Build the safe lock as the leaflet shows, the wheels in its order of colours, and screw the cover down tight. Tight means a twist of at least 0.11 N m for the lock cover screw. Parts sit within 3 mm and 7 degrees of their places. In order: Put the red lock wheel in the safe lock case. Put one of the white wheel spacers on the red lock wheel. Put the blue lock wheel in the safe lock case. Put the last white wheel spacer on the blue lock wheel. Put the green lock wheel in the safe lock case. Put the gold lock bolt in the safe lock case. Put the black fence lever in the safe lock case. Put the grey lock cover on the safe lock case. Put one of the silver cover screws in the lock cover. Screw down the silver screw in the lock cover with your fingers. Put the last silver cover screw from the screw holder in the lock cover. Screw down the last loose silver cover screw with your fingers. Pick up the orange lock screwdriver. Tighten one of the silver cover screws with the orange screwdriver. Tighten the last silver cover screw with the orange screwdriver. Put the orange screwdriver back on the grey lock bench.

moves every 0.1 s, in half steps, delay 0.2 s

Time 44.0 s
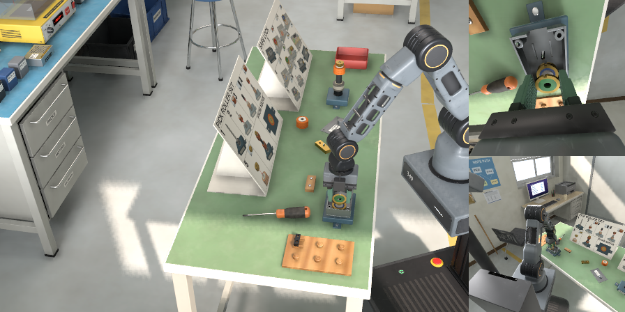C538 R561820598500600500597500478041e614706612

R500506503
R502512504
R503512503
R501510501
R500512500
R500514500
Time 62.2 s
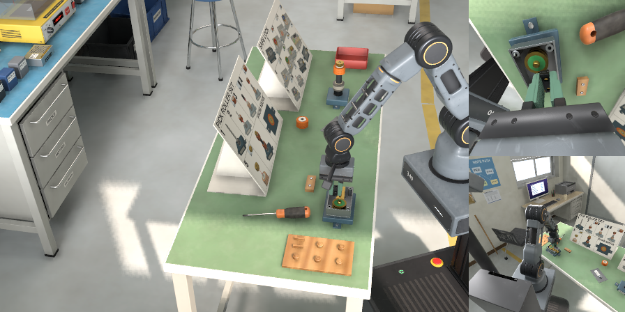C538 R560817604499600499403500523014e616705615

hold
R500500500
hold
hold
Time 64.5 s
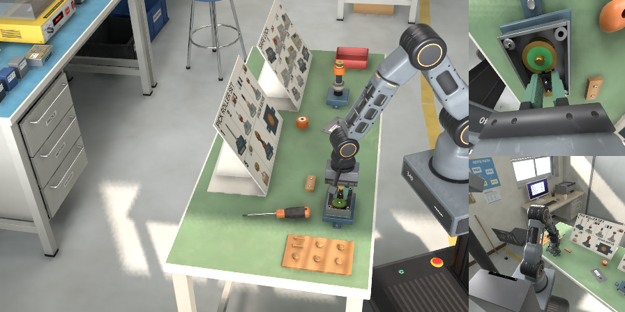C538 R563826608499600500403499523019e612707615

R500488500
R500476500
R500468500
R502466507500502500505
R506472535500518500500
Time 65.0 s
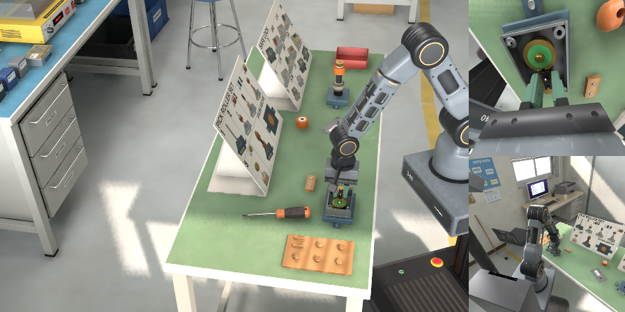C538 R563823608498600500403499523019e614706615

R510482566499534499504
R512492587499546499500
R514498600500552500500
R517500605500554500500
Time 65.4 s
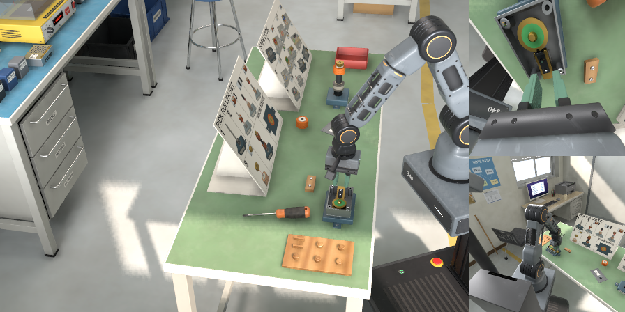C538 R564817615499600500406499535024e619703619

R517500605501554499503
R515500604501554499500
R515502604501554499505
R515502604501554499500
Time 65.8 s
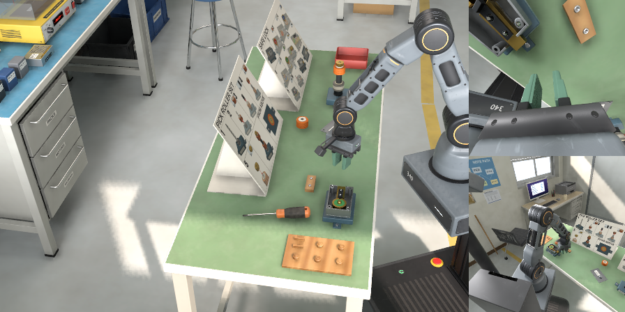C538 R568817637499600499426500568023e621702627

R515500604503554500506
R515500604503554500500
R515500604501552499500
R514502606501552499500
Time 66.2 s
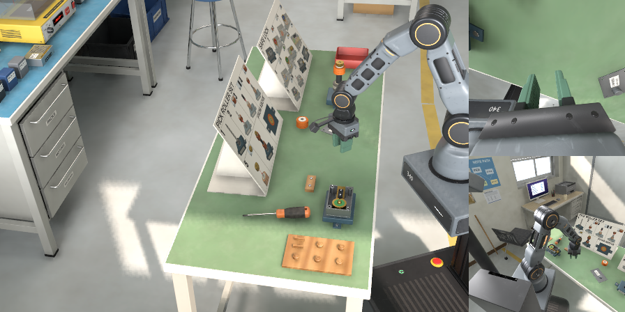C538 R571817659499600499459500591030e622703636

R514502606501554499503
R513500604501554499500
R514500606501554499500
R516502607500556500500
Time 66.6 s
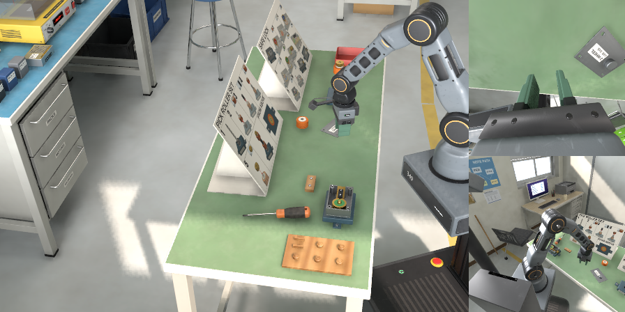C538 R575817681500600500497500600033e621706646

R514508600500554500503
R513522586501546499500
R510538563501534499500
R504544537503518500500
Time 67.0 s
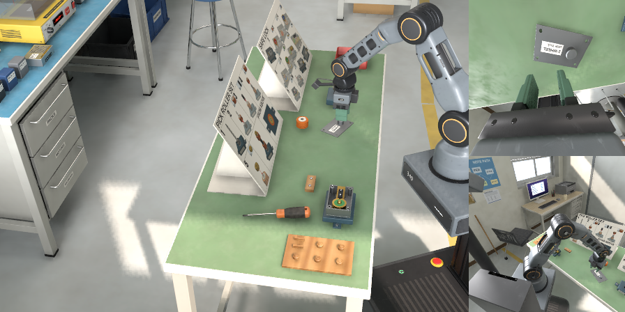C538 R578818703500600499537501593036e620711657

R502538515503506500500
R500522503
hold
hold
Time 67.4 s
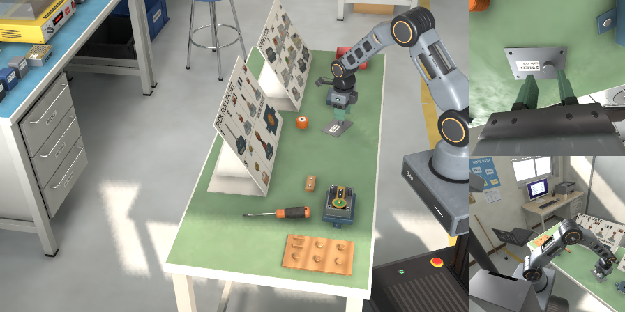C538 R580826712500600500551500586036e618718664

hold
hold
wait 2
R496510507500498500500
R492520514
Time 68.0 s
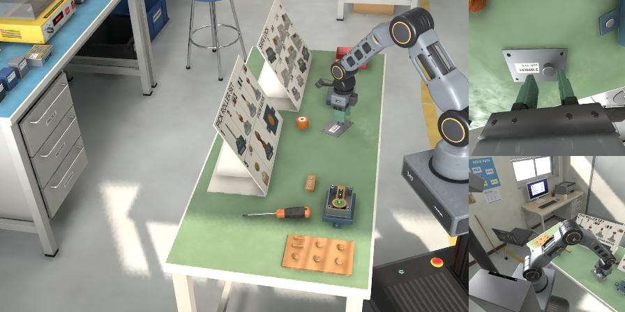C538 R580827712500600500551500586036e617718665

R495524512
R499522504
R500522500
R499520499
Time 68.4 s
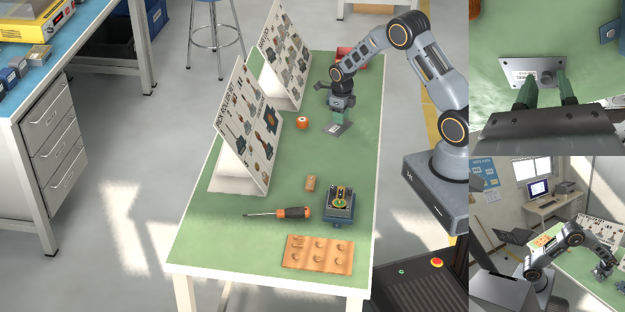C538 R579830714500600500550500586036e616721667

R499512499
R501504499
hold
R500500500499500501475
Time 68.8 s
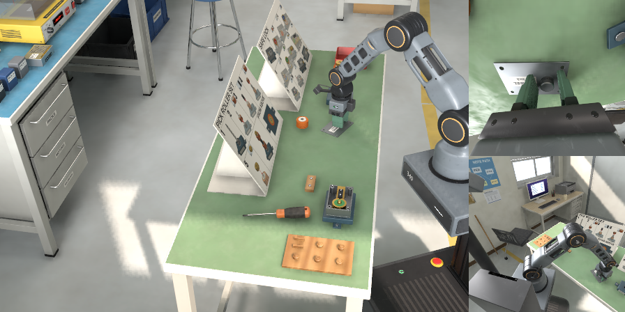C538 R579834714500600500551500586036e615723668

hold
hold
hold
hold
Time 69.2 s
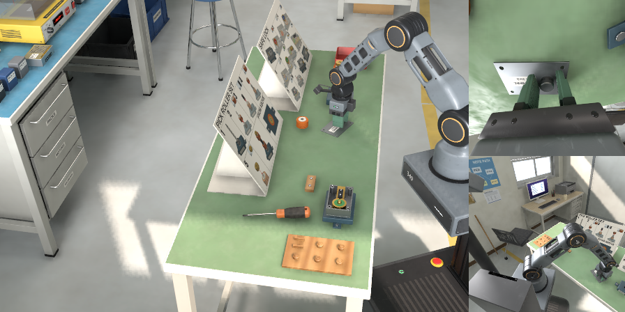C538 R579834714500600500551501586027e615723668

hold
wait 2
R500482500
R500464500
R500438497
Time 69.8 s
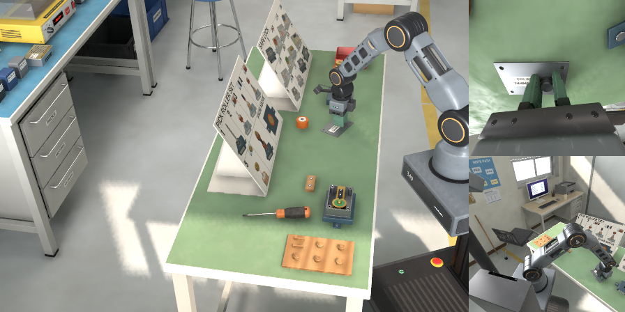C538 R579834714500600500551501586021e615723668

R498422490500494500500
R494430468500470500500
R492452441500444500500
R488478418500426500500
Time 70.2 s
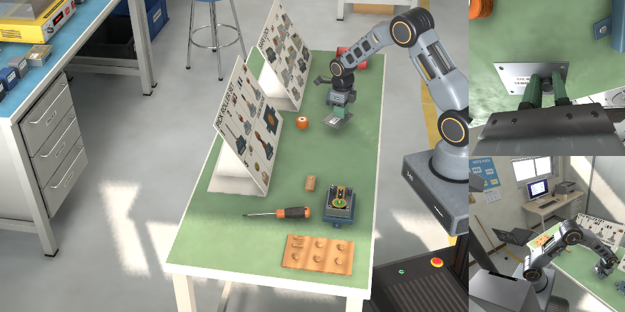C538 R579822713499600500549500587021e618717664

R485492404500416500500
R485498399499412499500
R486498400497412500500
R485498399497410500500
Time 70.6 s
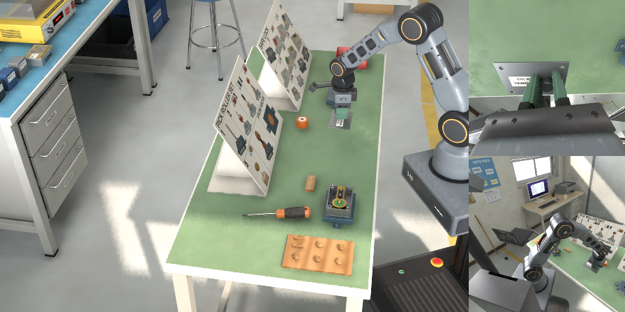C538 R576816697500600501500499600021e620709653

R485498399499410501500
R485498399499412501500
R486500400499412501500
R485500399499410499500
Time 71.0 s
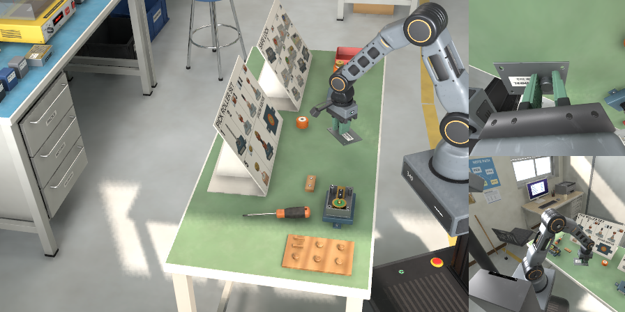C538 R573816676500600500438500579021e621705643

R485498399499410499500
R486498400497412500500
R486500400497412500500
R483500400499410501500
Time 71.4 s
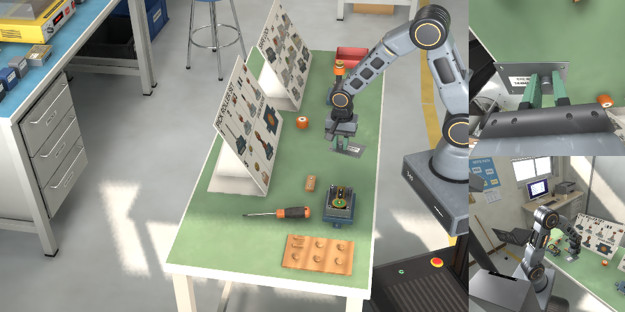C538 R569816654500600501403500524021e622703633

R483498397499410501500
R485498399497412500500
R485500399499412499500
R483500400499410499500
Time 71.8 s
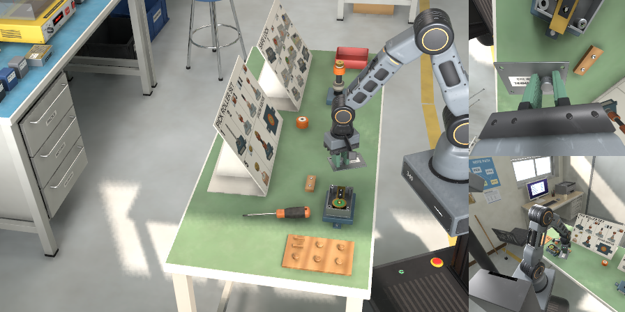C538 R566816632500600500409500459021e621702625

R483500400497410500500
R484500406497412500500
R485504416500418500500
R491508440500446500500
